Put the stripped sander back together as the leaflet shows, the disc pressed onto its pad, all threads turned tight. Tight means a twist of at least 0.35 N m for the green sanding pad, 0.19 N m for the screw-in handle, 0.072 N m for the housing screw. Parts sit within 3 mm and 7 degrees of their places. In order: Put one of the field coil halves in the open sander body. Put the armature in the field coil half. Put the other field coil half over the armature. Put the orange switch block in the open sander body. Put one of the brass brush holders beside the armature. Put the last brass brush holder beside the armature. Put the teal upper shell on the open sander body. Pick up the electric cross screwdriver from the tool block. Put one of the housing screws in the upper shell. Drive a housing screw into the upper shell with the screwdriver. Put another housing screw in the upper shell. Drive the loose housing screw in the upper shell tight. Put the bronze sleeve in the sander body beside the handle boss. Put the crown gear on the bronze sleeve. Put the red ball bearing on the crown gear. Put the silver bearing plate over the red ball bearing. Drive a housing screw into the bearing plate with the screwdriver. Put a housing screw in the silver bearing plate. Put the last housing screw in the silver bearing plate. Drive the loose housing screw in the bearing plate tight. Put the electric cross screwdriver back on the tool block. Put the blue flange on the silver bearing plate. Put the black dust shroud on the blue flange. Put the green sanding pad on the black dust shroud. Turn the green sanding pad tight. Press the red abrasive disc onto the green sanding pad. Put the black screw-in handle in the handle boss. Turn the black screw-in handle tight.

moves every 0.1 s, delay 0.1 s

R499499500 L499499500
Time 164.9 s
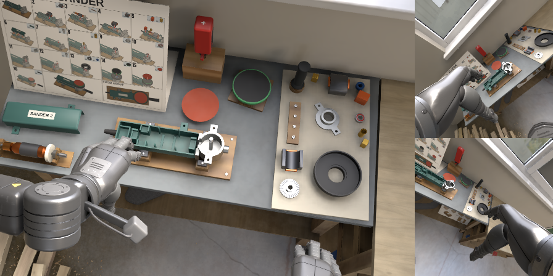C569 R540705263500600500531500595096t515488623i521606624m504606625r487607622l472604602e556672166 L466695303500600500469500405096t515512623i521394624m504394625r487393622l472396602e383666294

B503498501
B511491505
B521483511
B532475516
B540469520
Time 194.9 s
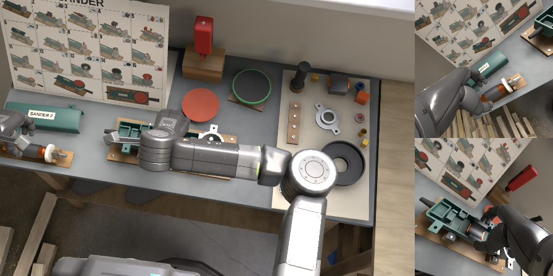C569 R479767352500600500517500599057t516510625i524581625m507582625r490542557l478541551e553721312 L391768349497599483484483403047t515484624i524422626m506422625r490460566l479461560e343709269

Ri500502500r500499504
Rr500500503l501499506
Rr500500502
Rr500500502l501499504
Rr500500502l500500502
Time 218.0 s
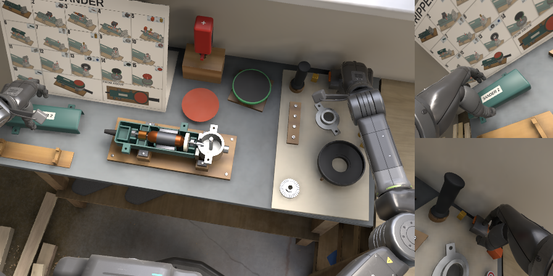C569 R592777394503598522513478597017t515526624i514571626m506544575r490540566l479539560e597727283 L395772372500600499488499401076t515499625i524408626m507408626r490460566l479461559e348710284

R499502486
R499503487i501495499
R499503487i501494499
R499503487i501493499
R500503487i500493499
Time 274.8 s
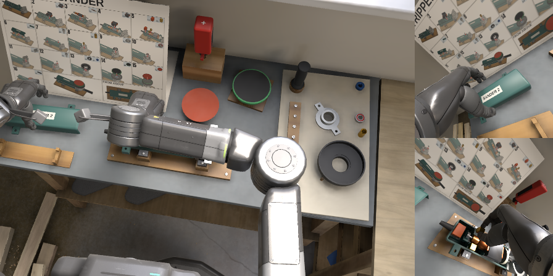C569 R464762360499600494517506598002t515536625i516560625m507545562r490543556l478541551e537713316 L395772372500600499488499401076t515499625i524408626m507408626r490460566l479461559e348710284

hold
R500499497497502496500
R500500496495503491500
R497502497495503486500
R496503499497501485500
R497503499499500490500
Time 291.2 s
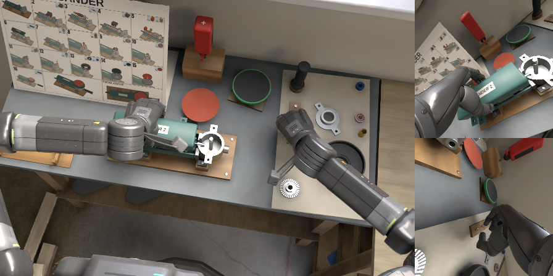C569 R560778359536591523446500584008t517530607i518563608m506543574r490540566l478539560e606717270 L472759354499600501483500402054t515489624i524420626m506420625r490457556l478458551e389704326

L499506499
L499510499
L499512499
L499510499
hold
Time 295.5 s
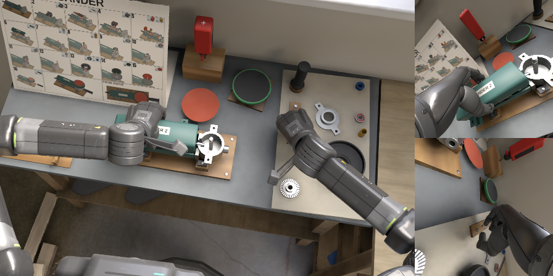C569 R560779360536591523446500584008t517530607i518563608m506543574r490540566l478539560e606717270 L472761354501600503484503401054t516489624i524420626m506420625r490457556l478458551e388706326

L500489498504498500500
L500494499503499500500
hold
hold
L499499499t501469494i498514498
hold
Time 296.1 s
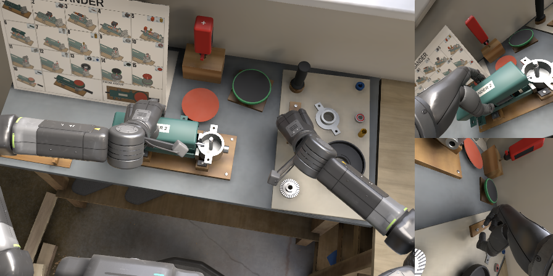C569 R560778359536591523446500584008t517530607i518563608m506543574r490540566l478539560e606717270 L472757354501600507485507401054t516489624i524420626m506420625r490457556l478458551e389705326

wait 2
L499500499502502500500e499497499
L499502498503504501500
L498502498503503501500
L499503499
L499503500
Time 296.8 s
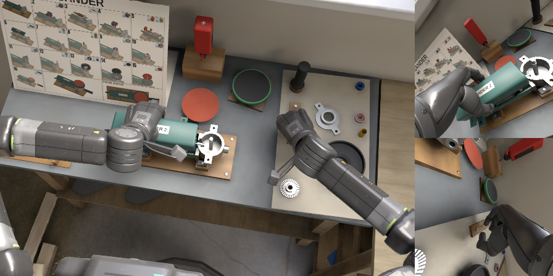C569 R560778359536591523446500584008t517530607i518563608m506543574r490540566l478539560e606717270 L472758353500599510481510402054t516489624i523420626m506420625r490457556l478458551e388704325

L500503499
L499504499
L499506499t500469494i499514498
L499510499
L499513499
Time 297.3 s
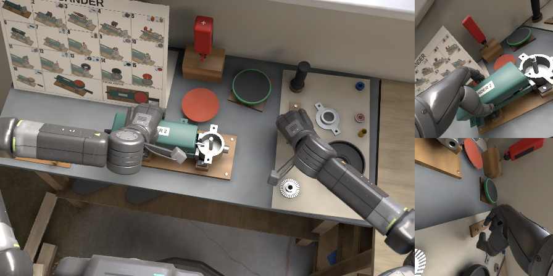C569 R560778359536591523446500584008t517530607i518563608m506543574r490540566l478539560e606717270 L472761354500599510481510402054t515489624i523420626m506420625r490457556l478458551e388706326

L499510499
L499507499
hold
L498507499
hold
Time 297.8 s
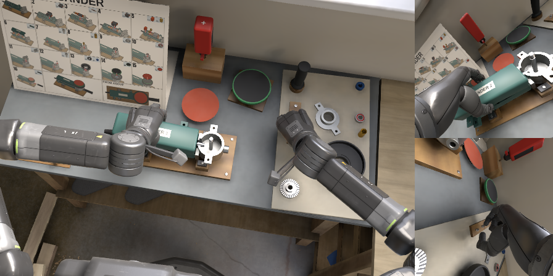C569 R560778359536591523446500584008t517530607i518563608m506543574r490540566l478539560e606717270 L472763354500599510482510402054t514489624i523420626m506420625r490457556l478458551e389707326

hold
L498502499
L498497499
L498492499
L498488499
L499486499501500498500
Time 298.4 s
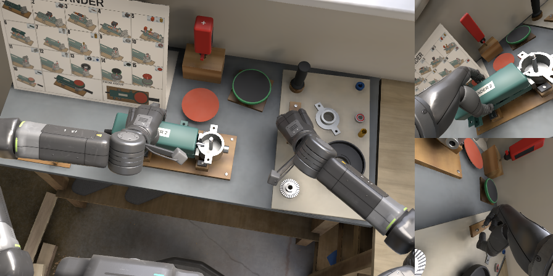C569 R560779360536591523446500584008t517530607i518563608m506543574r490540566l478539560e606717270 L472761354500600510482509402054t514489624i523420626m506420625r490457556l478458551e388706326

L499488499500500496500
L499492499500499493500e490498495
L499496499500499492500
L499498499500499494500
hold
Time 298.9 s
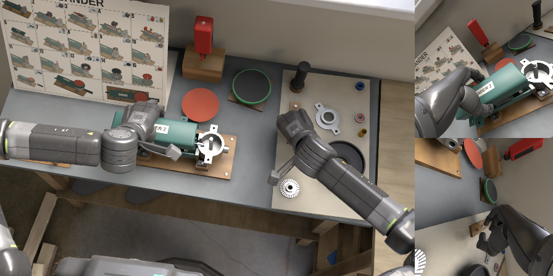C569 R560778359536591523446500584008t517530607i518563608m506543574r490540566l478539560e606717270 L472758354508599510483511402054t514489624i523420626m506420625r490457556l478458551e385706324

hold
hold
Lt503469494
hold
hold
L499500499500500504500
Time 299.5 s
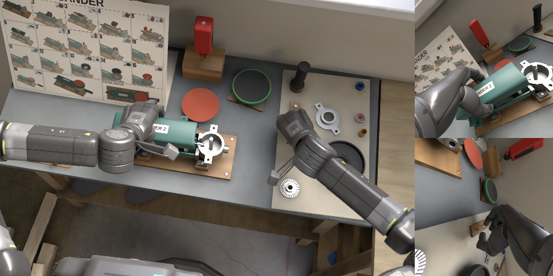C569 R560778359536591523446500584008t517530607i518563608m506543574r490540566l478539560e606717270 L472758353510599510484511402054t514489624i523420626m506420625r490457556l478458551e384706323

L500500500501500507500
L501500500501500506500
L501500499501500504500
hold
L499499499
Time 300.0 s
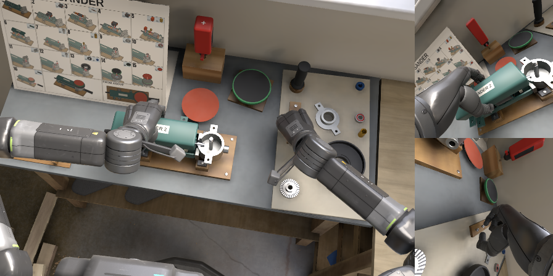C569 R560778359536591523446500584008t517530607i518563608m506543574r490540566l478539560e606717270 L472758354502599511483511402054t515489624i523420626m506420625r490457556l478458551e388705325

hold
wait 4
L499500499
L499502498501500500500
L499504497502500500500
L499504497503500499500
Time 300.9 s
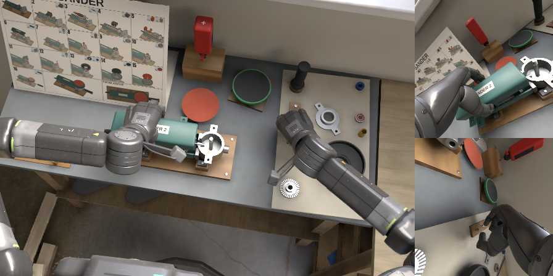C569 R560778359536591523446500584008t517530607i518563608m506543574r490540566l478539560e606717270 L472759354502599511483512402054t515489624i523420626m506420625r490457556l478458551e388705325

L499503497504500499500
L499503497505500499500
L499503498
L499503499
L499502500
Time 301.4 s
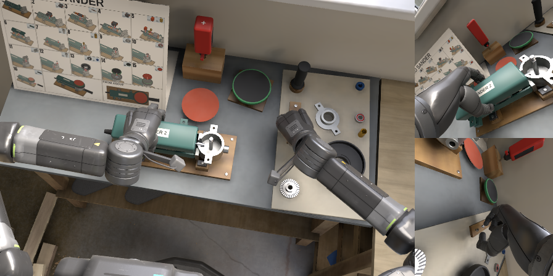C569 R560778359536591523446500584008t517530607i518563608m506543574r490540566l478539560e606717270 L472761353503598518483518403054t515489624i523420626m506420625r490457556l478458551e388708325

L499502500
L499501500
L499500501
L500500502498500501500
L500500501496500501500
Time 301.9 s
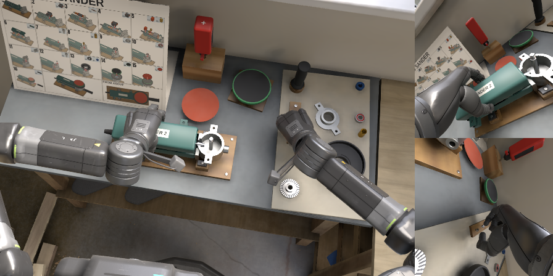C569 R560778359536591523446500584008t517530607i518563608m506543574r490540566l478539560e606717270 L472763353503598518483518403054t515489624i523420626m506420625r490457556l478458551e388709325

L500501501496500501500
L499502501496499500500
L499502500497500500500e502497501
L499502500
hold
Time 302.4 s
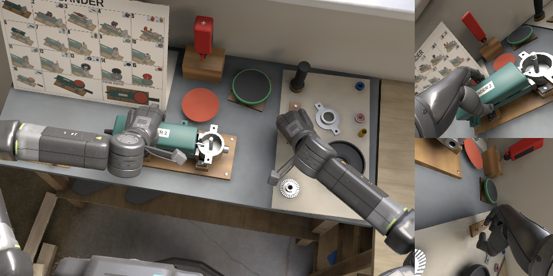C569 R560778359536591523446500584008t517530607i518563608m506543574r490540566l478539560e606717270 L472764354502599511484511402054t515489624i523420626m506420625r490457556l478458551e388708326

L500498499500500500500
hold
hold
L499500499
L499501499
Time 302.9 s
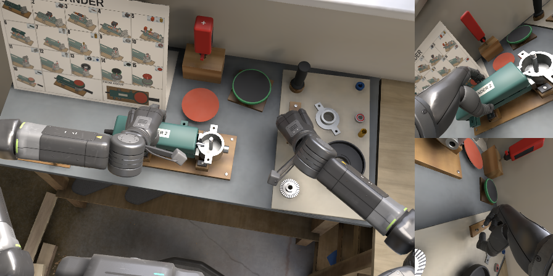C569 R560778359536591523446500584008t517530607i518563608m506543574r490540566l478539560e606717270 L472764354501599510483510402054t515489624i523420626m506420625r490457556l478458551e388708326

L499502499
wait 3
Lt501484498i500507499m500509498
Lt499500500i500501500m500501500
Lt500501500i500499500m500499500
Lt500501500i500498500m500498500
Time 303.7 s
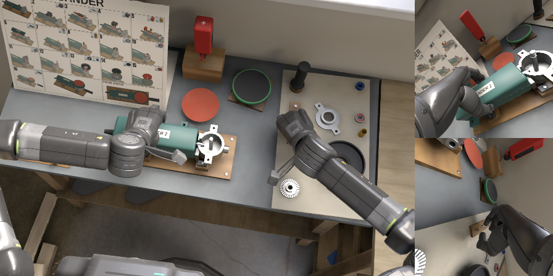C569 R560778359536591523446500584008t517530607i518563608m506543574r490540566l478539560e606717270 L472765354501599510483510402056t515490624i524420625m506420625r490457556l478458551e388708326

Lt500501500i500497500m500498500
Lt500502500i500497500m500497500
Lt500505500i500494500m500494500r500502504l500502503
Lt500503500m500495500
Lt501501500i500497500r500502507l501502506
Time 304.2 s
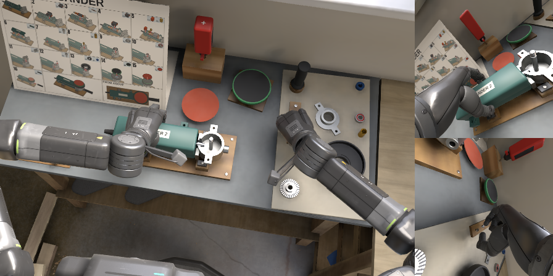C569 R560778359536591523446500584008t517530607i518563608m506543574r490540566l478539560e606717270 L472765354501599510483510402066t514495624i524414626m506414625r490458557l478459552e388708326

Ll501500504
Lr500500503l501500502
Lt500499500r500500502l500500502
Lr500500502
hold
L499494499r500500502l500500502
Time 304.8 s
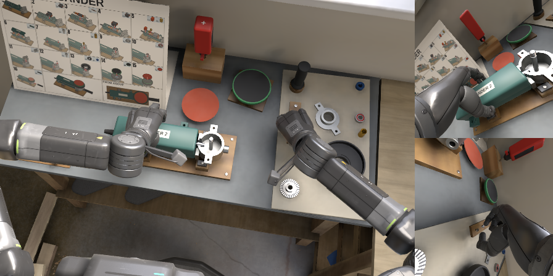C569 R560778359536591523446500584008t517530607i518563608m506543574r490540566l478539560e606717270 L472765354501599510483510402068t515495624i524412626m506412625r490459564l478460558e388708326

L499484499
L500478499
L500479499
L500485499
Ll501501500
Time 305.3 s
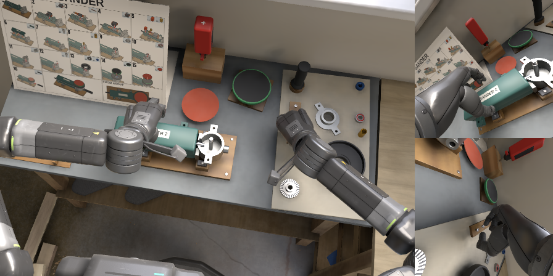C569 R560778359536591523446500584008t517530607i518563608m506543574r490540566l478539560e606717270 L472757354501599510483510402067t515495624i524412626m506412625r490459566l478460559e388705326

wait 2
Li500499500
Lt500504501i499495501m500497501r500500503l500500501
Lt500510500i498488500m499491500r499499526l501502514
Lt500515499i498486499m498485500r496474551l499490538
Lt500513498i498489498m498485499r497446551l494460547
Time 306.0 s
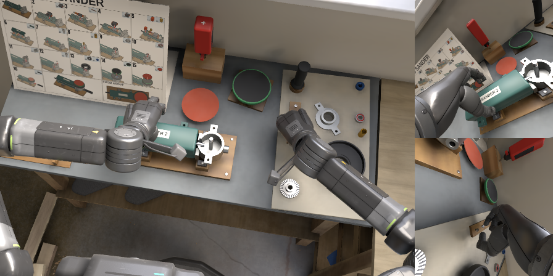C569 R560778359536591523446500584008t517530607i518563608m506543574r490540566l478539560e606717270 L472757354501599510483510402081t515501625i523403626m506407626r490461581l480464568e388704325

Li499493498r498436529l492436528
Lr501463507l492444505
Lr501482498l499472495
Lt500501500r500493498l500490496
hold
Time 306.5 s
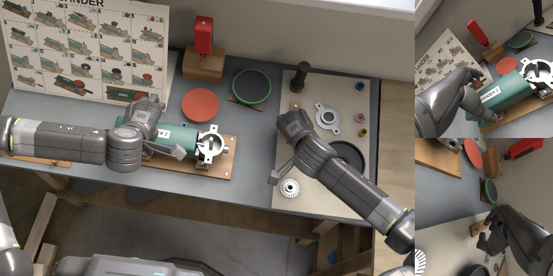C569 R560778359536591523446500584008t517530607i518563608m506543574r490540566l478539560e606717270 L472757354501599510483510402096t515512623i521394624m504394625r488398623l472398604e388704325

hold
Lr500499500
hold
Ll500498499
L500494501501501500500t500490501i500511501m500506500r500506500l500505503
L501485503502503501500t500484501i500516501m500512500r500512500l500510505
L504482507503507503500t500485501i500515501m500513500r500512500l500509504e501486499
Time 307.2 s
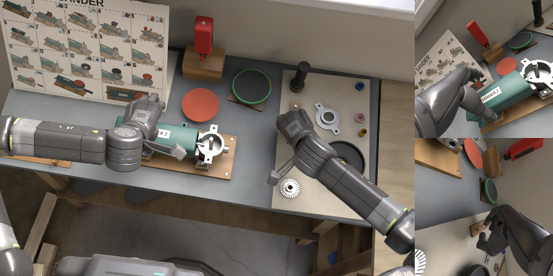C569 R560778359536591523446500584008t517530607i518563608m506543574r490540566l478539560e606717270 L473755354501599511482511402093t515507624i521400625m504397625r488397622l472399604e388704325

L507486511505512505500t500489500i500506500m500512500r500512500l501509504
L510491514507515506500i500505500m500505500r500505500l501504502
L510494515507517507500m500505500r500505500l500503501
L510493516508517507500t500496500m500501500r500504500
L509493516508516506500t500491500i500504500m500502500
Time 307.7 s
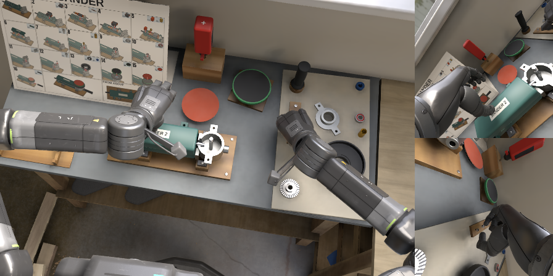C569 R560779359536591523446500584008t517530607i518563608m506543574r490540566l478539560e606717270 L477749362495598521458517411066t515493624i521413625m504411625r488410622l473412610e389699325

L509494514507516506500t500501500i500501500m500502500l499497499
L509494514507516506500t500503500
L509493515508516506500
L509493515508517506500i500499500e502494500
L509494515507517506500e503492500
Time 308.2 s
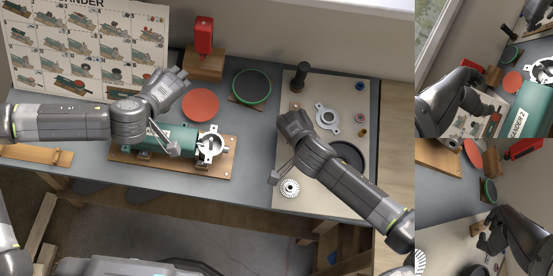C569 R560778359536591523446500584008t517530607i518563608m506543574r490540566l478539560e606717270 L482746371492593537432521430063t515492624i521415625m504413625r488413622l472412610e391698326

L509494516507516506500
L509493516508516506500
L509494515508516506500
L509494515507516506500
L508494515507516506500
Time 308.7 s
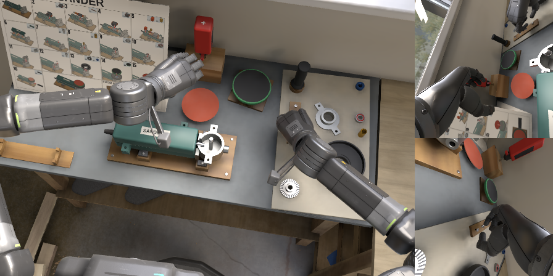C569 R560778359536591523446500584008t517530607i518563608m506543574r490540566l478539560e606717270 L487744380494586551412519457064t515493624i521414625m505413625r488413622l472412609e393695326

L508493515508517506500
L508493515508517506500
L509494515507516507500
L508494516507516507500
L508494516507517507500
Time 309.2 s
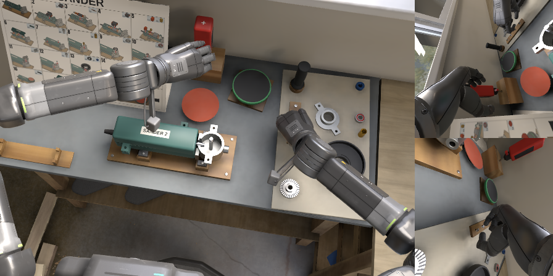C569 R560778359536591523446500584008t517530607i518563608m506543574r490540566l478539560e606717270 L493741389501579562402511487064t515493624i521414625m505413625r488413622l472412609e397691327

L508493516508517506500
L508493514508515505500
L506495512506513505500
L504497508504509504500
hold
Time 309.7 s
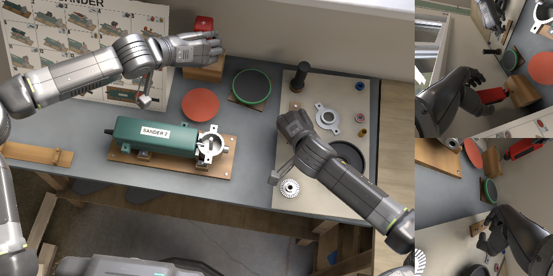C569 R560778359536591523446500584008t517530607i518563608m506543574r490540566l478539560e606717270 L497738397511572569401501514064t515493624i521414625m504413625r488413622l472412609e403690329

L499498499501501500500
hold
hold
hold
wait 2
L500504504e505503502
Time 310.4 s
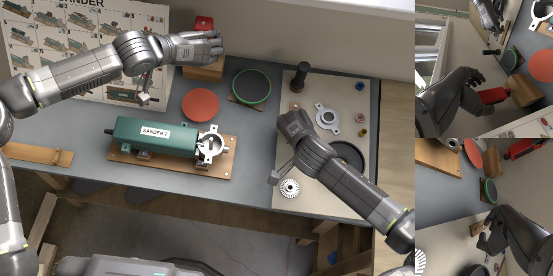C569 R560778359536591523446500584008t517530607i518563608m506543574r490540566l478539560e606717270 L498738397511571570401500516064t515493624i521414625m504413625r488413622l472412609e403692329

L502509509e510506504
L503513513
L503514514
L502514515
L501513513
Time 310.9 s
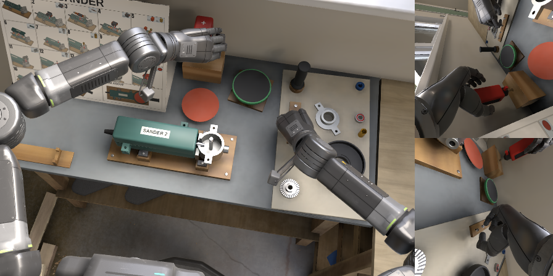C569 R560779359536591523446500584008t517530607i518563608m506543574r490540566l478539560e606717270 L499744404511571570401500516064t515493624i521414625m504413625r488413622l472412609e407696331

L500510510
L500507507
L500503503
hold
hold
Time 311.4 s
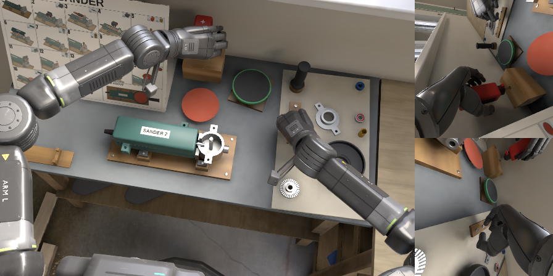C569 R560778359536591523446500584008t517530607i518563608m506543574r490540566l478539560e606717270 L500748408511571570401500516064t515493624i521414625m504413625r488413622l472412609e411702332

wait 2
Lt500497500i500504500m500503500r500503500l500497499
Lt500491500i500509500m500508500r500508500l500498499
Lt500488500i500513500m499512500r500512500
L499499499t500488500i500512500m499512500r500512500
Lt500490500i500512500m500512500r500512500
Lt500491500i500499500m500512500r500512500
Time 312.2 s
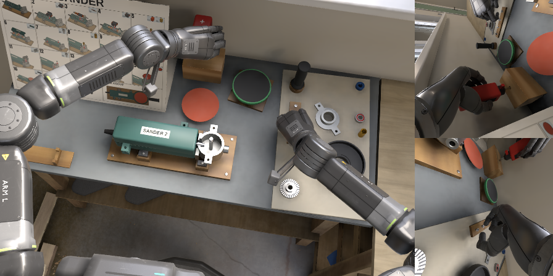C569 R560778359536591523446500584008t517530607i518563608m506543574r490540566l478539560e606717270 L500748408511571570401500516040t515481624i521427625m504426625r488426622l473413610e411702332

Lt501494498i500503499m500501499r500501500
Lt502475493i499511497m500503497r500504499l499498499
L498500500500499500500t504460485i499520495m501508496
L498499499t504458484i499522494m501512496r501508498l500499500
Lt504459483i500525493m501514496
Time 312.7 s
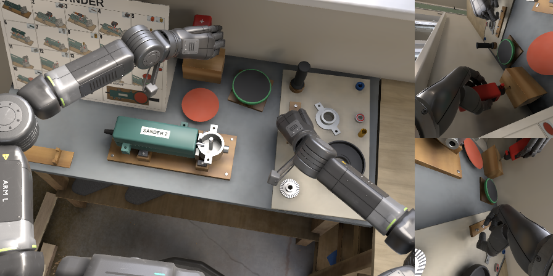C569 R560778359536591523446500584008t517530607i518563608m506543574r490540566l478539560e606717270 L500748408511571570401500515036t516478624i521427625m504427625r487428622l473414610e411702332

hold
hold
Lt503459483
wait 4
R499504500 L499489499
R498510501 L499477499
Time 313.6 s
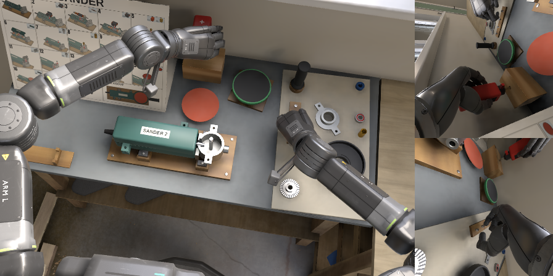C569 R560779359536591523446500584008t517530607i518563608m506543574r490540566l478539560e606717270 L500748408511571570401500515036t516478624i522427625m504427625r488428622l473412610e411702332

R498511500 L500465500
R499508499 L499460498e501483498
L499459496e501480497
L498460492e499481497
R499499499 L495472476e485479493
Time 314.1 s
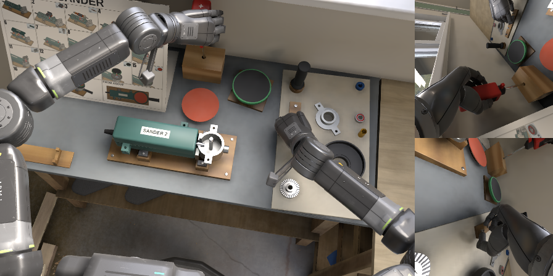C569 R560783360535591523446500584008t517530607i518563608m506543574r490540566l478539560e606719271 L500729407511571570401500515035t517478624i522427625m504428625r488428622l473412610e410692331

L490486459t501459483i498525492e472476488
L481494451500501500500e464479485
L472498453500502500500e460486483
L463496463500504499500e454494480
L455497473500505500500
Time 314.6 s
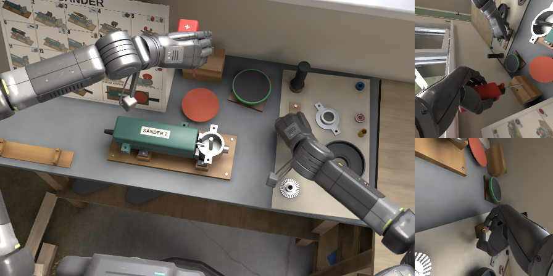C569 R560783360535591523446500584008t517530607i518563608m506543574r490540566l478539560e606719271 L491725387512570570402500517035t517478624i521427625m504428625r488429622l473412610e396683324

L448497483499505500500
L446496490499506500500t500459483
L444496493500506500500e459521476
L445496494500506500500e462518473
L445495494500506500500
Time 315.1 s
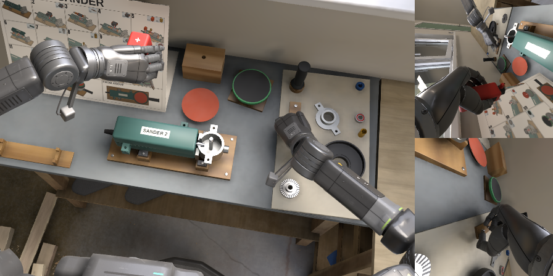C569 R560783360536591523446500584008t517530607i518563608m506543574r490540566l478539560e606719271 L464724379519571568404500527035t517478624i521427625m504428625r488429622l473412610e371690312

L445495494500506500500
L445496494500506501500
L444496494500506501500t499459483r501508498e478513474
L445495494500506500500e481509475
L445495494500506500500e484508478
